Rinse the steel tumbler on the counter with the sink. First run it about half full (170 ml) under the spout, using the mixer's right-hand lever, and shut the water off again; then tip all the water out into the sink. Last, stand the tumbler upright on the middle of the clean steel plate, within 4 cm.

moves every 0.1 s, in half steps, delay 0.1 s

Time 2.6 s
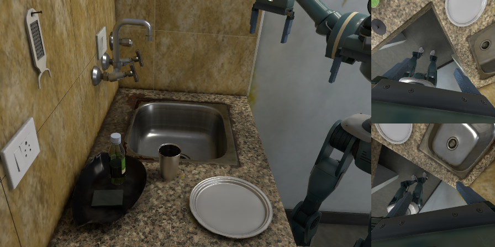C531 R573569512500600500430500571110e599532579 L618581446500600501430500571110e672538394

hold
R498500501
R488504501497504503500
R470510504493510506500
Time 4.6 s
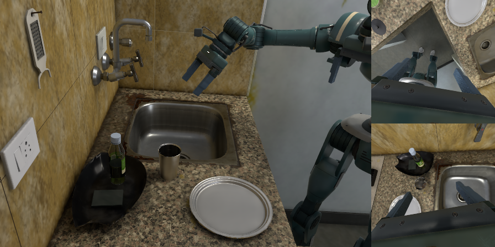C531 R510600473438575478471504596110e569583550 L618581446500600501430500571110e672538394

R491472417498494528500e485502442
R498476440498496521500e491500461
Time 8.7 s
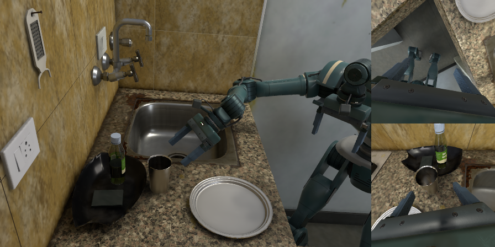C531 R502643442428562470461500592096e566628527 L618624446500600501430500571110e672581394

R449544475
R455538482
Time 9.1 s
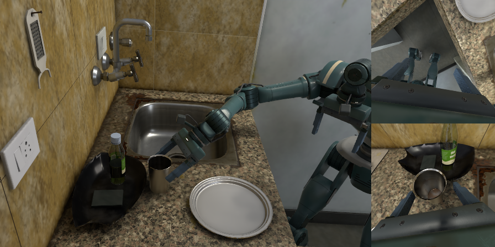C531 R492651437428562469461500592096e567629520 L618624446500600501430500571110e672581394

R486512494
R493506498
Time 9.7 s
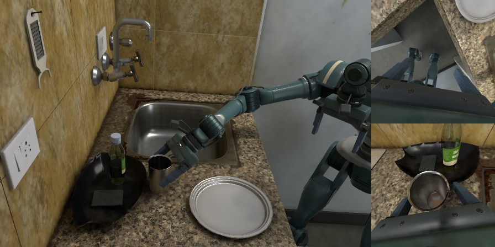C531 R489654436428562469461500592096e567630517 L618624446500600501430500571110e672581394

R500500500500500500460
R500500500500500500460
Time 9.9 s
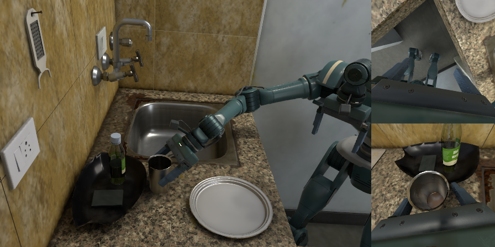C531 R489654436428562469461500592080e567630517 L618624446500600501430500571110e672581394

R500500500500500500460
R500500500500500500460
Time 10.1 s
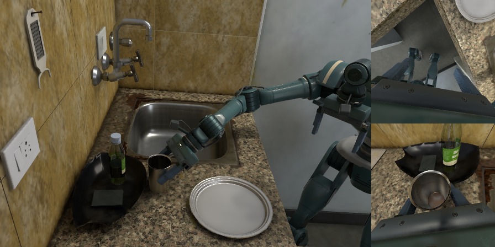C531 R489654436428562469461500592067e567630517 L618624446500600501430500571110e672581394

R500500500500500500490
R500500500500500500490
R500500500500500500490
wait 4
R502490501
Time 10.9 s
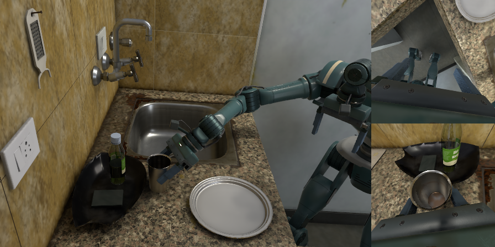C531 R489654436428562469461500592067e567630517 L618624446500600501430500571110e672581394

R504478507500502500500
R507460519501506502500
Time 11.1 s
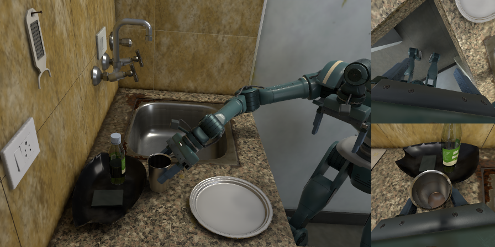C531 R489652436428562470461500592067e567629518 L618624446500600501430500571110e672581394

R510452535501508502500
R509456560499512502500
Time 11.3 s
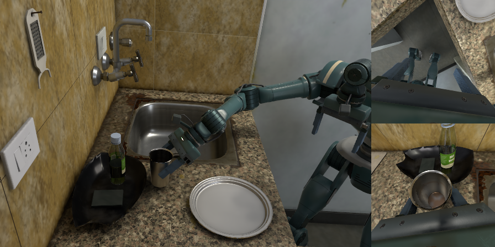C531 R490647440426561472464499593067e566627521 L618624446500600501430500571110e672581394

R505468582498514501500
R500484602500516500500
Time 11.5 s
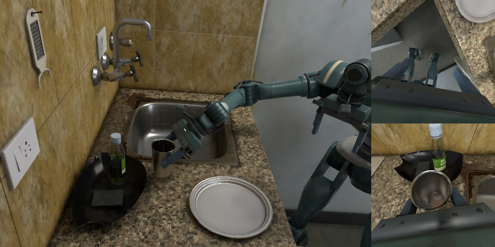C531 R491643448424561475469500595067e566626528 L618624446500600501430500571110e672581394

R497494613501518502500
R499500619501518502500
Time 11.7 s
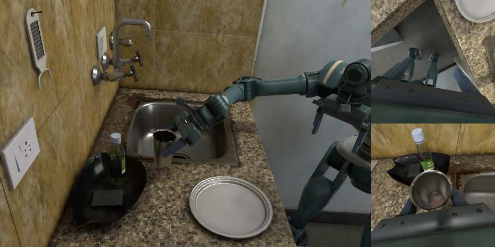C531 R491643460423560480475500597067e566626537 L618624446500600501430500571110e672581394

R499500619501518502500
R496504618501518502500
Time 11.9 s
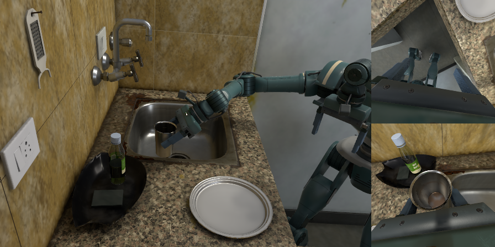C531 R491643469422560484479500598067e567625542 L618624446500600501430500571110e672581394

R491510615499516502500
R486520610499514502500
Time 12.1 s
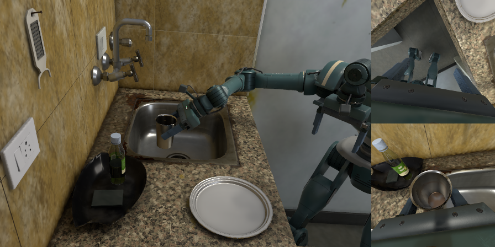C531 R491644481420559489486499599067e569624551 L618624446500600501430500571110e672581394

R480532604501514502500
R472546599500512500500
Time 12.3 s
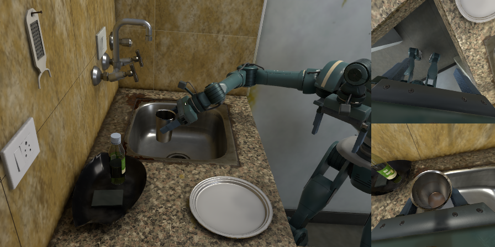C531 R488648495419558493492500600067e574622562 L618624446500600501430500571110e672581394

R467556595500510500500
R468564590501510502500
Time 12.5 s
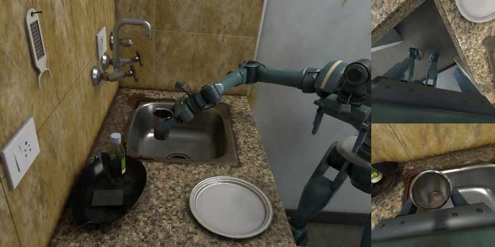C531 R485653505419559496496500600067e576621566 L618624446500600501430500571110e672581394

R471570581501508502500
R476580567
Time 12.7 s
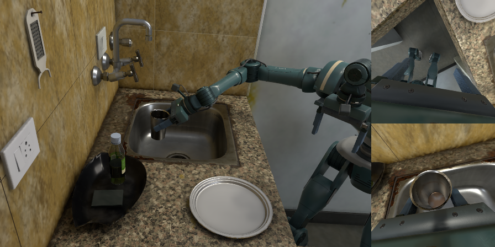C531 R481661514419558499499500600067e578621569 L618624446500600501430500571110e672581394

R478588554500502500500
R481590543
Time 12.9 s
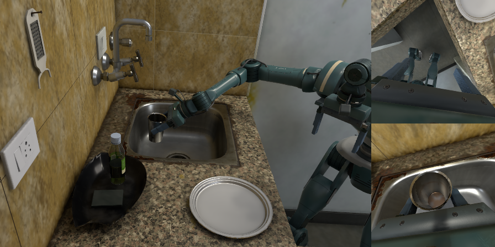C531 R479670520418558499499500600067e578622570 L618624446500600501430500571110e672581394

R483584536
R490562524
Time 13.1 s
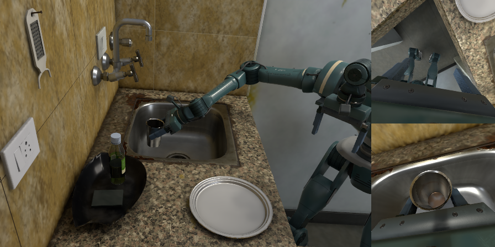C531 R477677523419558500500500600067e578623569 L618624446500600501430500571110e672581394

R494538516
R498518507
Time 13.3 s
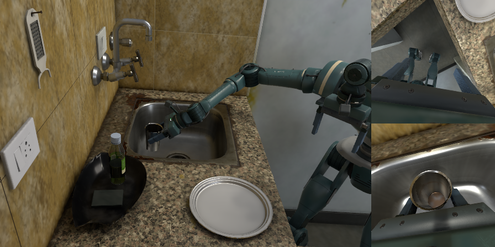C531 R476684525419558500500500600067e578626568 L618624446500600501430500571110e672581394

hold
hold
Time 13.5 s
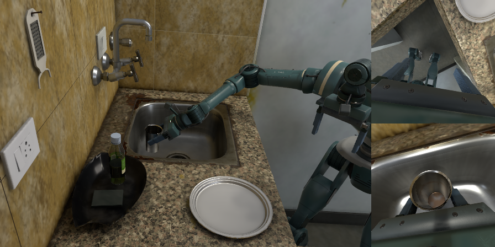C531 R476685526419558500500500600067e578626568 L618624446500600501430500571110e672581394

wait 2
R498508499
R497520497
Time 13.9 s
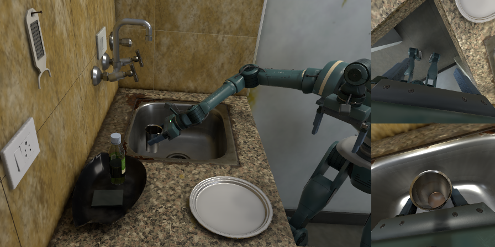C531 R476685526419558500500500600067e578626568 L618624446500600501430500571110e672581394

R495538497
R495548495
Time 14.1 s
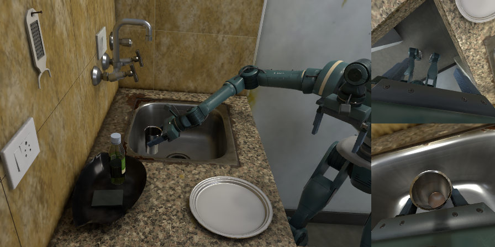C531 R475689525419558500500500600067e577629566 L618624446500600501430500571110e672581394

R497546497
R499536498
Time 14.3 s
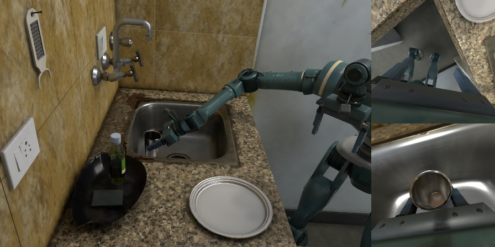C531 R475694525418558500500500600067e577632563 L618624446500600501430500571110e672581394

R500522500
R500512500
